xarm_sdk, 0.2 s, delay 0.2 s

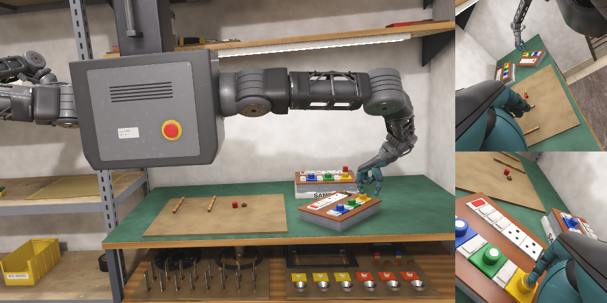R 398 -616 83, -1 0 -100, 61 79 -1, 20, tips 15 22 124, 15 72 125, 6 43 74, -10 40 66. L 261 382 419, 2 1 -100, -18 98 0, 96, tips 15 12 123, 21 -106 124, 4 -106 125, -13 -107 122. Base. Camera -923 -302 538, 97 13 -21, 12 -99 -8
right.set_servo_cartesian([398.2, -615.9, 82.9, -179.5, -0.5, 142.5])
right.set_gripper_position(180)
right.move_thumb(14.8, 22.0, 123.9)
right.move_index(15.1, 71.5, 125.4)
right.move_middle(6.1, 43.1, 73.8)
right.move_ring(-9.7, 40.0, 66.0)
left.set_servo_cartesian([261.3, 381.6, 418.7, 179.7, 1.2, -169.5])
left.set_gripper_position(850)
left.move_thumb(15.0, 12.0, 123.1)
left.move_index(21.1, -105.7, 124.2)
left.move_middle(4.0, -106.2, 125.3)
left.move_ring(-12.9, -107.4, 121.7)
base.move(0.0, 0.0, 0.0)

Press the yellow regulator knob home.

right.set_servo_cartesian([391.7, -614.6, 60.5, -179.3, -0.3, 142.5])
right.set_gripper_position(181)
right.move_thumb(14.9, 21.9, 123.9)
right.move_index(15.0, 71.1, 125.4)
right.move_middle(6.1, 43.3, 74.2)
right.move_ring(-9.8, 39.9, 65.5)
left.set_servo_cartesian([261.2, 381.5, 418.7, 179.7, 1.2, -169.6])
left.move_thumb(15.0, 11.9, 123.1)
left.move_ring(-12.6, -106.9, 121.5)
